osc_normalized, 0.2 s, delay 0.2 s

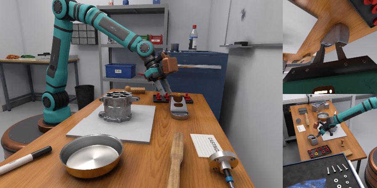R 826 -272 85, 48 -36 -80, 60 80 0, 35. Camera 834 -1044 287, -15 95 -27, 99 16 1

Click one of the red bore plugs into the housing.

[-0.075, 0.207, -0.032, 0.004, -0.003, 0.111, 0.46]
